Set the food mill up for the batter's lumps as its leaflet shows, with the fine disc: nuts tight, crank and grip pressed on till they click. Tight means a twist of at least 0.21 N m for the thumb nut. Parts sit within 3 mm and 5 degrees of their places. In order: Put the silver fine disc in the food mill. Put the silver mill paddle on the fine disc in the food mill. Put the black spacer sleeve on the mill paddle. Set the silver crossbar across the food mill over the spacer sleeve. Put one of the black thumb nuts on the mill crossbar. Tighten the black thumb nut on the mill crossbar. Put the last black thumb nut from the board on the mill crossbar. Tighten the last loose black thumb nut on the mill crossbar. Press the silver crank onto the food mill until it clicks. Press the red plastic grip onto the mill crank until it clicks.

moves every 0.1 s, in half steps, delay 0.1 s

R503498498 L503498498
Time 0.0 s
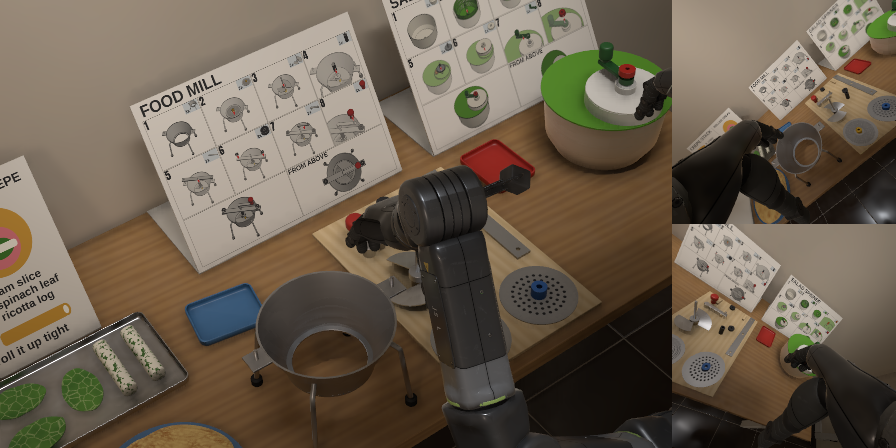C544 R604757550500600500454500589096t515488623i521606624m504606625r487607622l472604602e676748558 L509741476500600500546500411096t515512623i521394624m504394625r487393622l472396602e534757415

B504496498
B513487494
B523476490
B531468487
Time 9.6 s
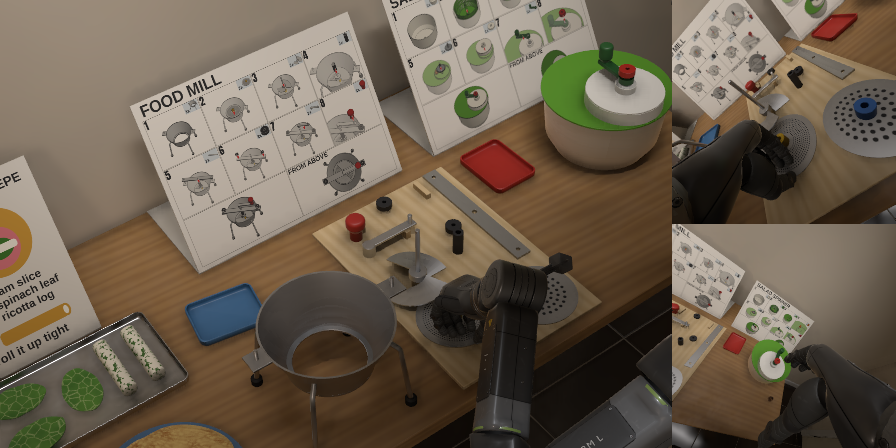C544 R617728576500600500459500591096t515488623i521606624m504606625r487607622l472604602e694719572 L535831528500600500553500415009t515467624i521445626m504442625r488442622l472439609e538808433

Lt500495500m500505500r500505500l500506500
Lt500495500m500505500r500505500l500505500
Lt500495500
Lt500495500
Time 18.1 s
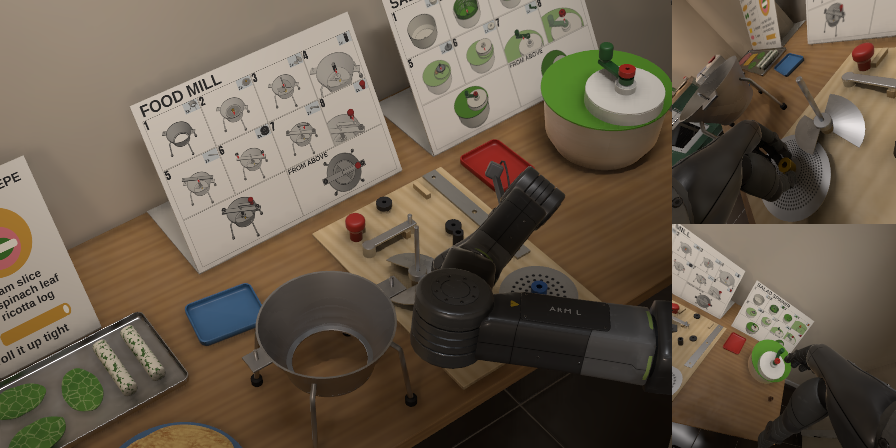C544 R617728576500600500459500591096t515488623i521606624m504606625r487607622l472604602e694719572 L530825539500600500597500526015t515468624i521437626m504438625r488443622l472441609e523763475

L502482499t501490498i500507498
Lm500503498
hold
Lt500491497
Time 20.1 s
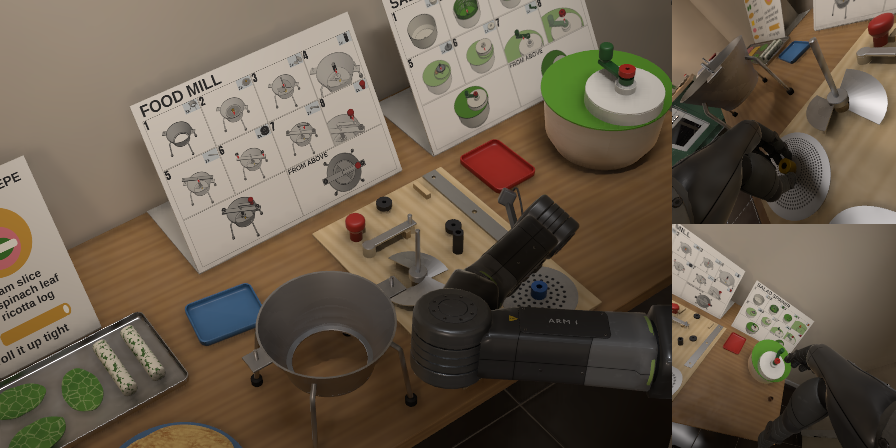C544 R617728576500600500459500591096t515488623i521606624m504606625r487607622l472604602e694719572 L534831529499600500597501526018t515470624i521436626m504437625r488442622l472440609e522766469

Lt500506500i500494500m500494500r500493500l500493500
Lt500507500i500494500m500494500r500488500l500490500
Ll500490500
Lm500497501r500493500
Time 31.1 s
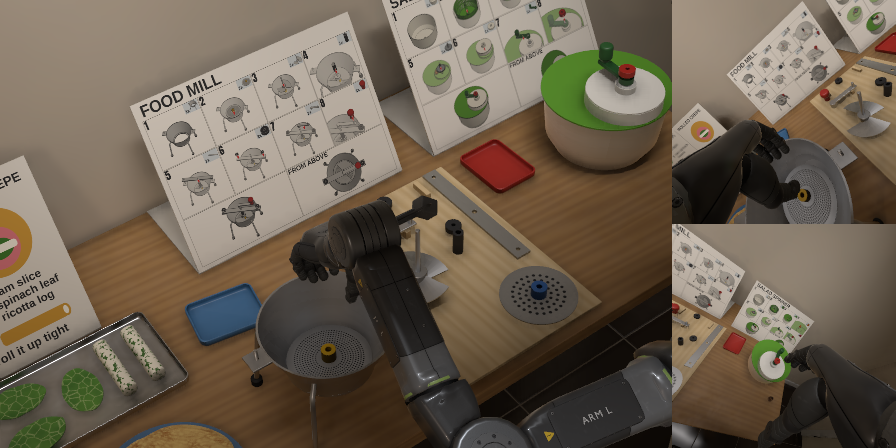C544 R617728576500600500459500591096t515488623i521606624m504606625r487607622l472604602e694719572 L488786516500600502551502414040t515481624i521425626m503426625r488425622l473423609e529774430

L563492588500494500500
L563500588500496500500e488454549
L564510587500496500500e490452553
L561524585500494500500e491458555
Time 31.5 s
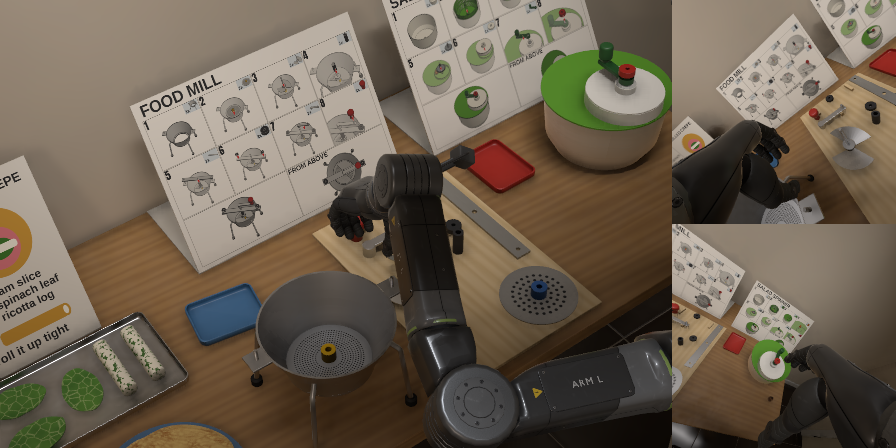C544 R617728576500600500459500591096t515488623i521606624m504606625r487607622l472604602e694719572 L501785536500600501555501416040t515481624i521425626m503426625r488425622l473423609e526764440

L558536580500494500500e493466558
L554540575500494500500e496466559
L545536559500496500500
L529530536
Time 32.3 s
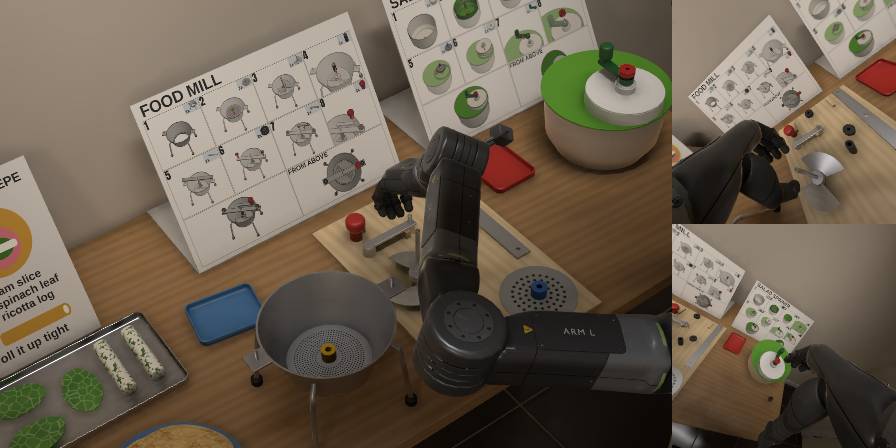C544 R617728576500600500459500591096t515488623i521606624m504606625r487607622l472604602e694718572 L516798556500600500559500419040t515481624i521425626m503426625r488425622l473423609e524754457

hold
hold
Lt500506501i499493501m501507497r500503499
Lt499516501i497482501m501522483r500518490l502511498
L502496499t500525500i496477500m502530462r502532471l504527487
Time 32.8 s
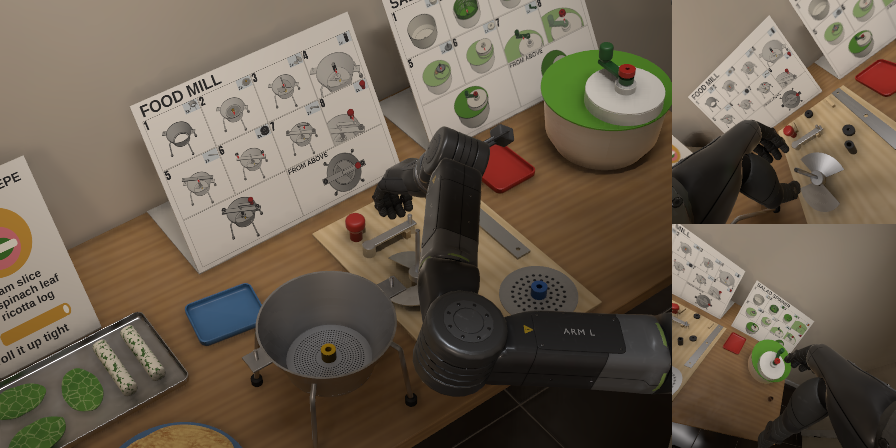C544 R617728576500600500459500591096t515488623i521606624m504606625r487607622l472604602e694719572 L516798556500600500558500419043t515484625i520421626m504430623r488427621l473424609e524754457

Lt500525498i495479498m502520461r502529454l506536466
Li497486497m501507470r502516461l504525459
Ll501509466
Lm500501493
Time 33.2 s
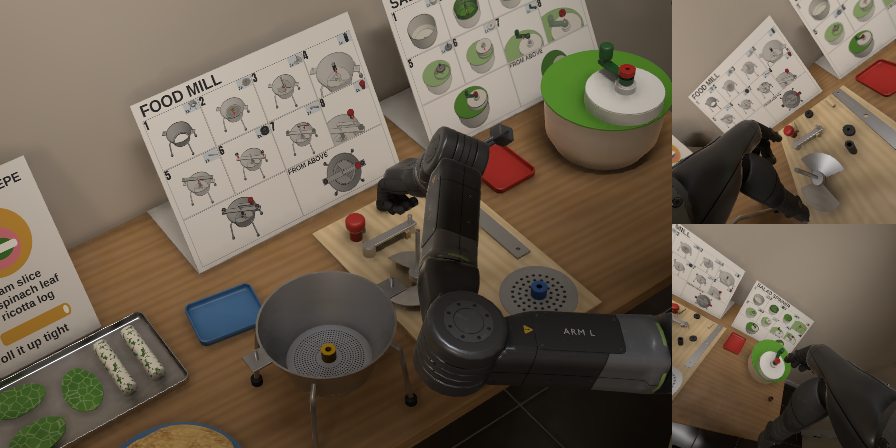C544 R617728576500600500459500591096t515488623i521606624m504606625r487607622l472604602e694719572 L516797556500600500558500419070t515511624i516396624m506456579r490461573l479462571e524754457

Lr500500498l500500494
Lt500499501i500502501r500499495l501500498
L502500499
L502502499t500495501i499505501
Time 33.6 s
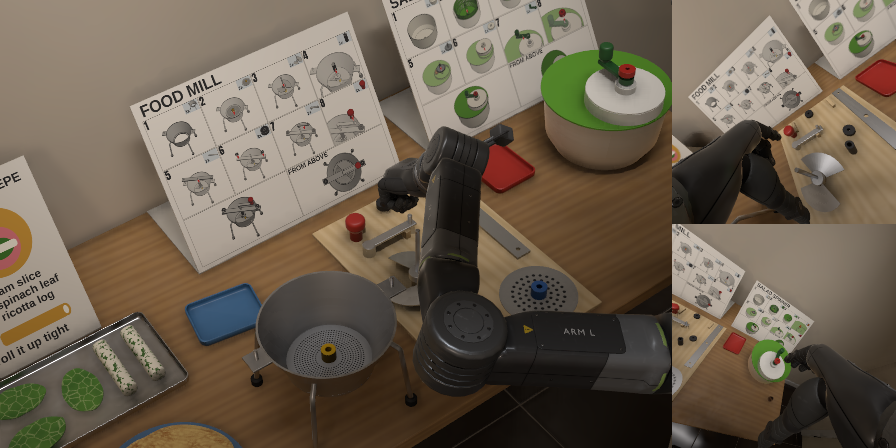C544 R617728576500600500459500591096t515488623i521606624m504606625r487607622l472604602e694719572 L516797556500600500558500419071t515512623i515395624m506457575r490460568l479461560e524754457

L502506499t500493501i499505501
L503510498t500490501i500507500
L503512498t500489500i500508499
L503512498
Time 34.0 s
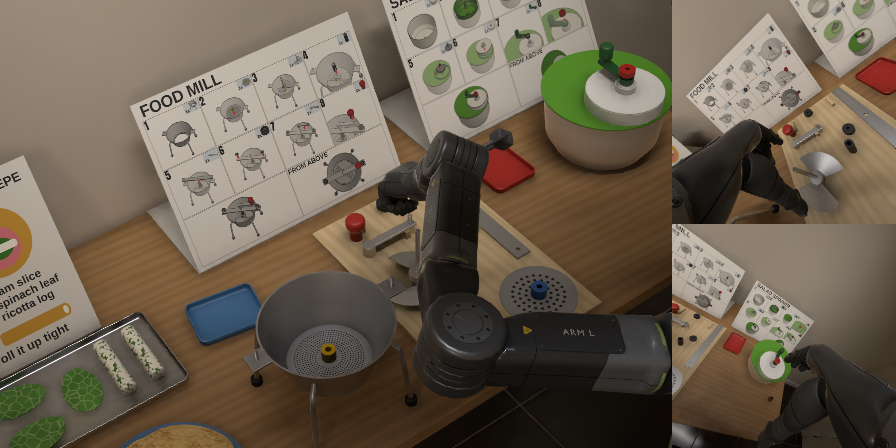C544 R617728576500600500459500591096t515488623i521606624m504606625r487607622l472604602e694719572 L516800556500600500558500419056t515502626i515405626m506457575r490460566l479461560e524755457

L502514499t500494499i500509500
L502514499t500491500i500511500
L503512501t500487500i500512500
L503512501t500489500i500511500
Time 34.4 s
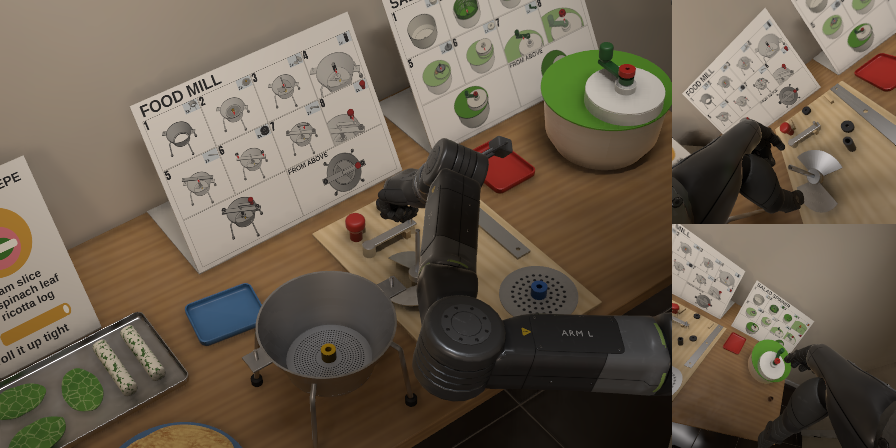C544 R617728576500600500459500591096t515488623i521606624m504606625r487607622l472604602e694719572 L515803556500600500558500419039t515491624i515418626m506457575r490460566l479461560e524756457

L503512498t500490500i500512500
L503512498t500491500i500511500
L502518499t500491500i500506500
L502522499t501500500i500503500
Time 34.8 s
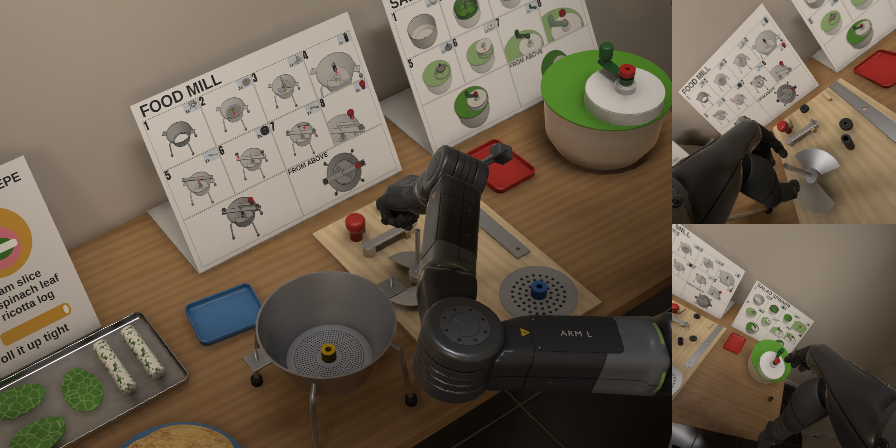C544 R617728576500600500459500591096t515488623i521606624m504606625r487607622l472604602e694719572 L516806556500600500558500419022t515480624i515430626m506457574r490460566l479461560e523757457

L502524499t501496499i501508498m500500498r500500498l500499499
L502520499t500498500i500502500m500499500r500499500l500499500
L503510498t500498500i500502500
L503500498t499501501i499497501m500500501r500500501l500500501
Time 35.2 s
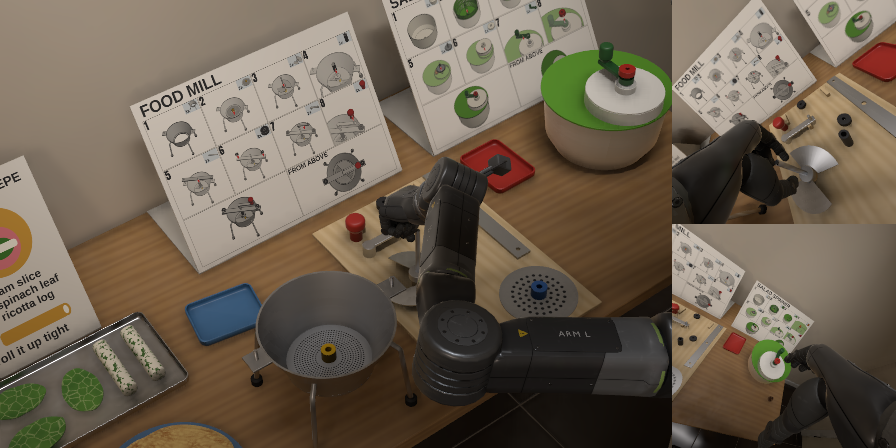C544 R617728576500600500459500591096t515488623i521606624m504606625r487607622l472604602e694719572 L515812556500600500558500419014t515475624i516436625m506456573r490460566l478460559e523758458

Lt500498500
hold
Lt500495500i500505500
Lt500494500
hold
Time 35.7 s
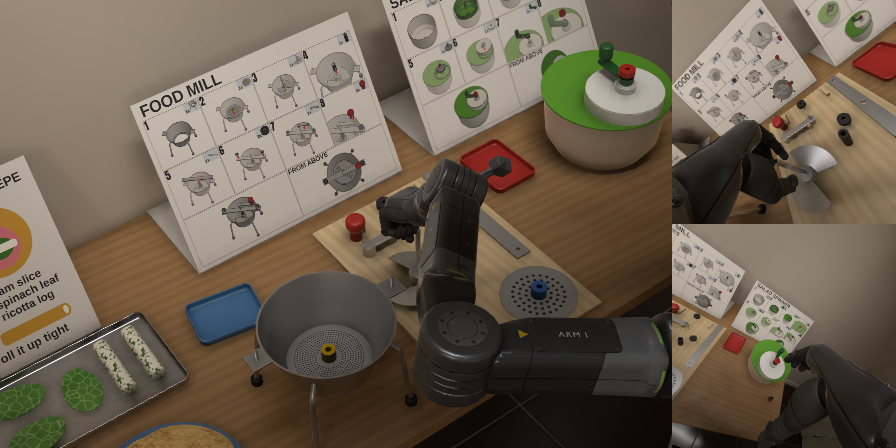C544 R617728576500600500459500591096t515488623i521606624m504606625r487607622l472604602e694719572 L516812556500600500558500419012t515473624i515435626m506457574r490460566l478461560e523759457

Lt500497499i501504499l501500499
Lt499500500i500502500l501500500
Lt500496500i501505500
Li500504500
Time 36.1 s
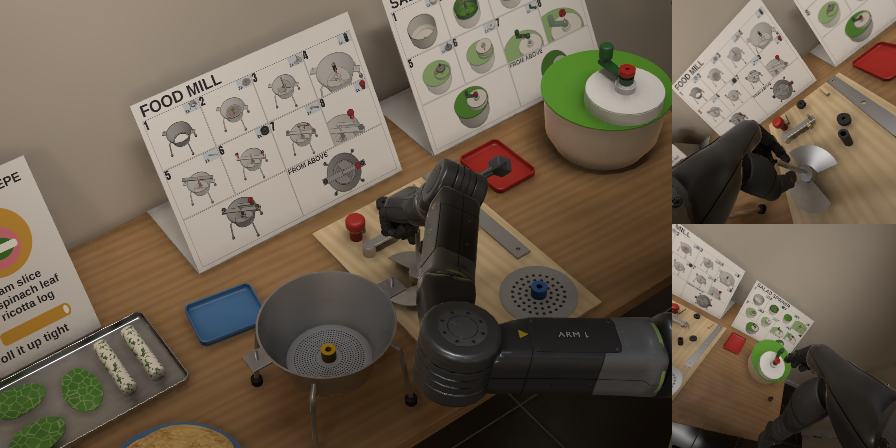C544 R617728576500600500459500591096t515488623i521606624m504606625r487607622l472604602e694719572 L516812556500600500558500419005t515468624i516440625m506457574r490460566l479461560e523759457

Lt500495500i500506500
Lt500495500i501505500
Lt500499499i500502499
Lt500495498i501506497m500500499r500500499l500500499
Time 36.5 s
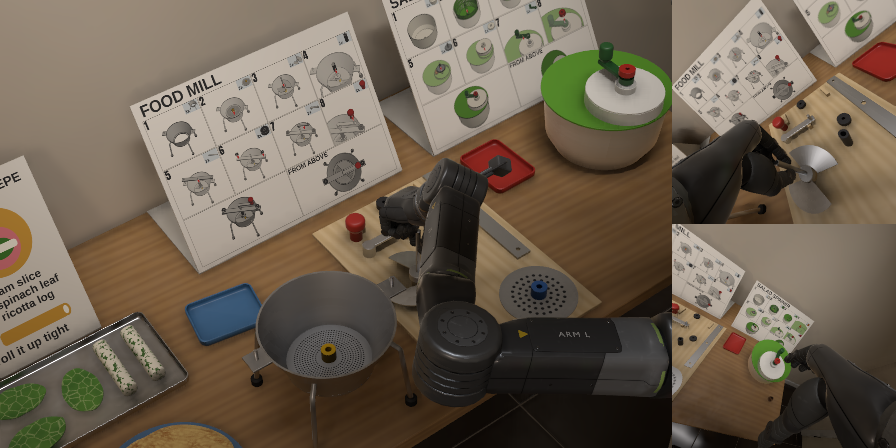C544 R617728576500600500459500591096t515488623i521606624m504606625r487607622l472604602e694719572 L516812556500600500558500419000t515464625i516444626m506457574r490460566l479461560e523758457

Lt501490497i502509496m500500497r500500497l500500497
Lt501490497i502509497
Lt501490497m500500497r500500497l501500497
Li501509497m500500497r500500497l501499498
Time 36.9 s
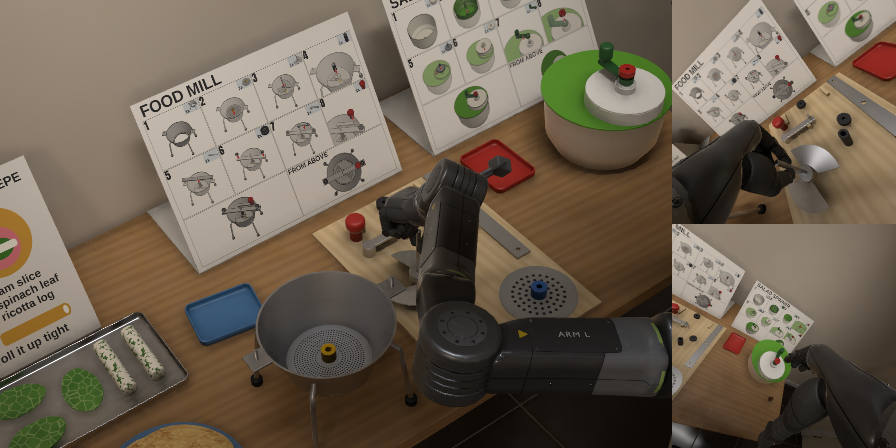C544 R617728576500600500459500591096t515488623i521606624m504606625r487607622l472604602e694719572 L516812556500600500558500419000t515463624i517445625m506457571r490460564l479460557e523759457

Lm500500497l501499498
Lm500500497r500500497l500500498
hold
Lt502491497m500500497r500499497l500500498
hold
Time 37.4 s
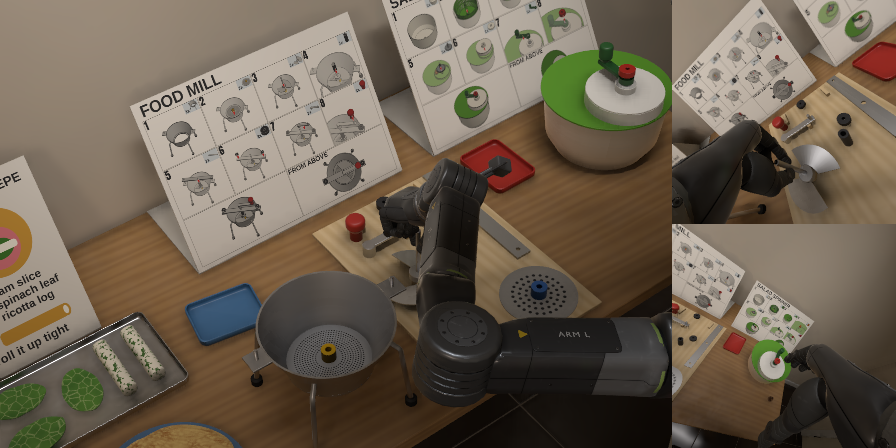C544 R617728576500600500459500591096t515488623i521606624m504606625r487607622l472604602e694719572 L516812556500600500558500419000t515463624i517445625m506456567r490460560l479460554e523759457

Lm500500497r500499498l500499498
Lt502489497i502511496r500499498l500499498
Lt502489496i502512495m500499498
Lt502488496i502513495r500499499l500499499
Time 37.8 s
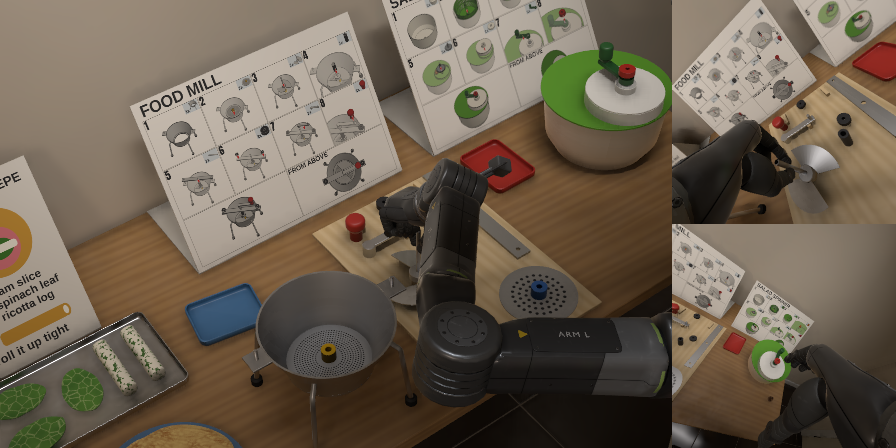C544 R617728576500600500459500591096t515488623i521606624m504606625r487607622l472604602e694719572 L516812556500600500558500419000t515463624i517445625m506456564r490459557l478459552e523759457

Lm500499499r499499499
hold
Lr500499499
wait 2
L503492501
L503486501
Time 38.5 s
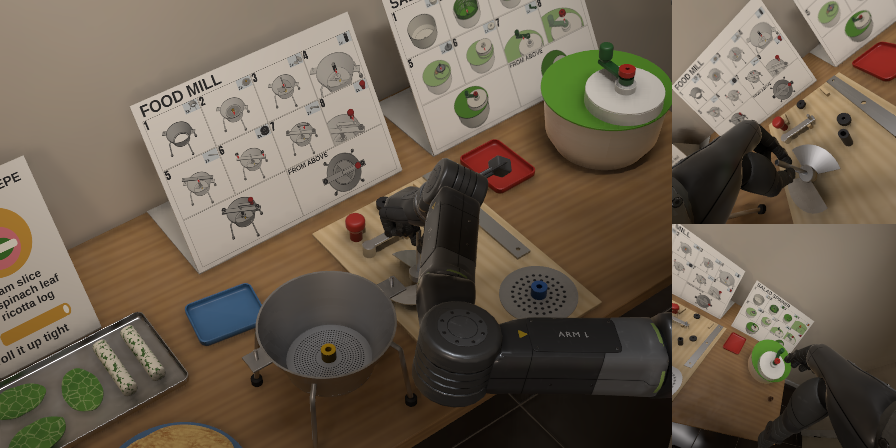C544 R617728576500600500459500591096t515488623i521606624m504606625r487607622l472604602e694719572 L516812556500600500558500419000t515463624i518446625m506455563r490457556l478458551e523759457

L502480499
L503474498
L503466498
L502462499e503486501
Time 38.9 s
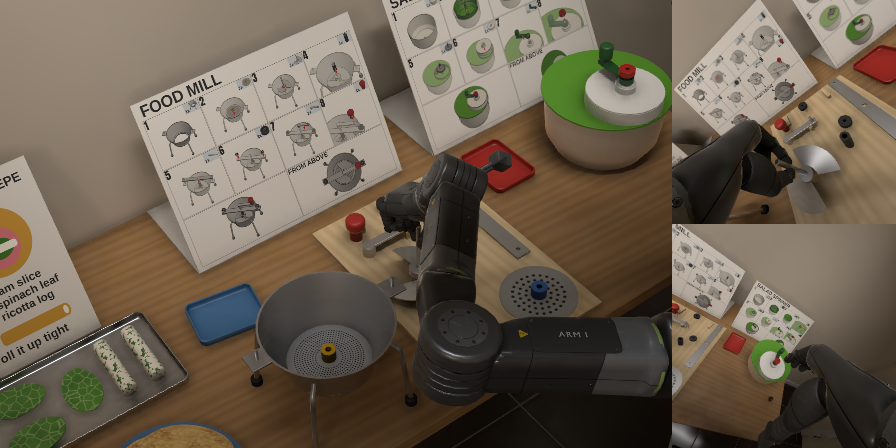C544 R617728576500600500459500591096t515488623i521606624m504606625r487607622l472604602e694719572 L516809556500600500558500419000t515463624i518446625m506455563r490457556l478458551e523758457

L502462499t503487496e503486501
L503470498e502490503
L503480501
hold
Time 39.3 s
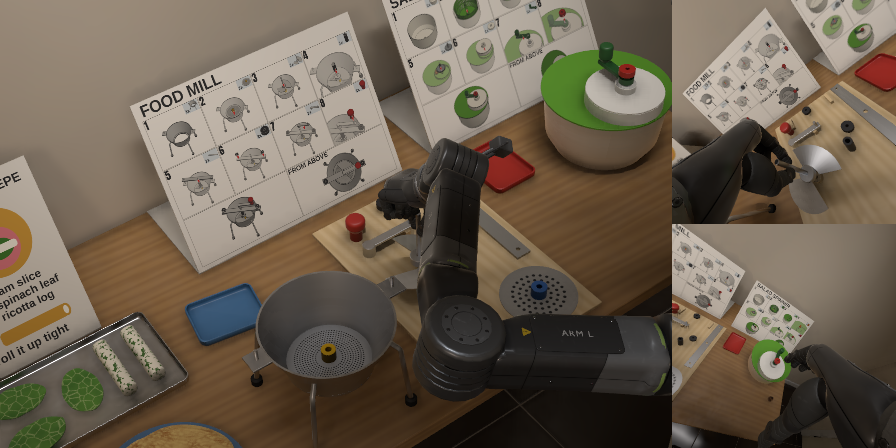C544 R617728576500600500459500591096t515488623i521606624m504606625r487607622l472604602e694719572 L516802556500600500559500419000t516463624i518445625m506455563r490457556l478458551e524756457

hold
L503498498
L503494498
L502484496
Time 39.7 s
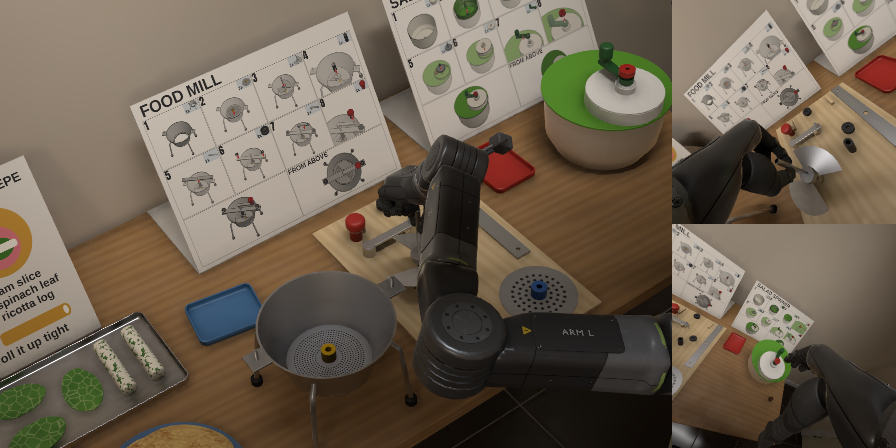C544 R617728576500600500459500591096t515488623i521606624m504606625r487607622l472604602e694719572 L516801557500600500558500419000t516463624i518445625m506455563r490457556l478458551e524755457

L500470496
L497448490
L494426487
L489410478
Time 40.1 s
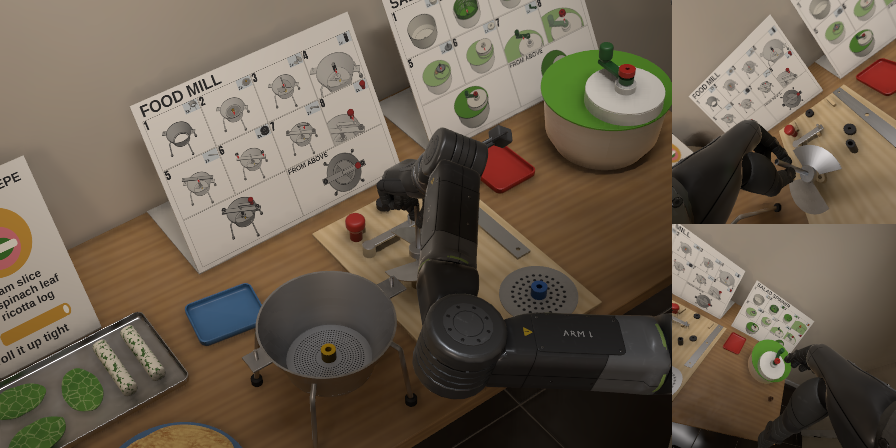C544 R617728576500600500459500591096t515488623i521606624m504606625r487607622l472604602e694719572 L515796556500600500558500419000t516463624i518445625m506455563r490457556l478458551e524754457

L484404474500502500500e507476489
L481402469
L478404464500502500500t504488496
L473424455
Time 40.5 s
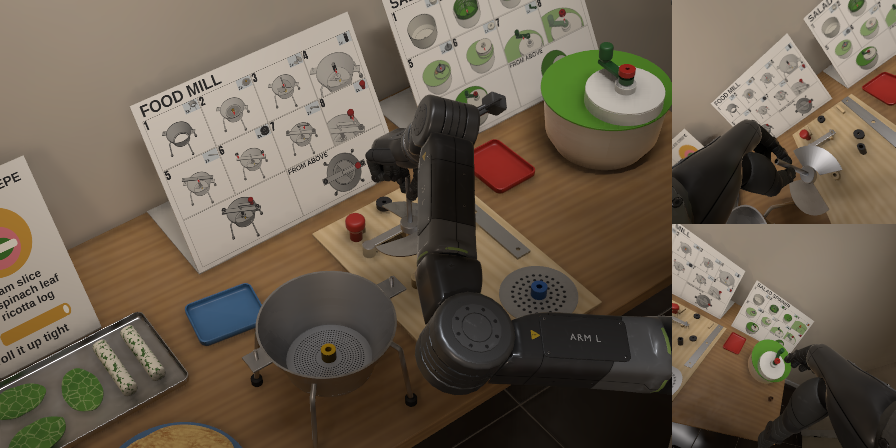C544 R617728576500600500459500591096t515488623i521606624m504606625r487607622l472604602e694719572 L511776550500600501558501418000t516463624i518445625m506455563r490457556l478458551e525750454

L469446449498504501500
L462470441
L458486434500504500500
L453494426500504500500
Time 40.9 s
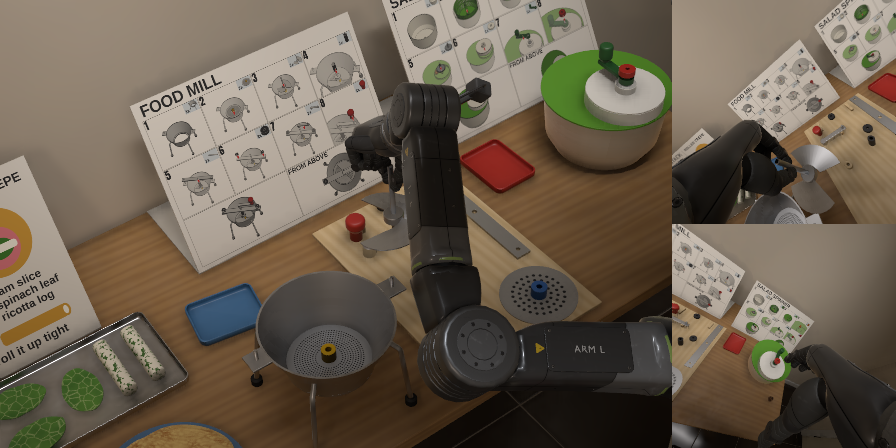C544 R617728576500600500459500591096t515488623i521606624m504606625r487607622l472604602e694719572 L504764540500600500556500417000t518463624i518445625m506455563r490457556l478458551e526751450

L447496420500506500500
L445496416500506500500
L446496414498506501500t501487496
L452498424498506501500
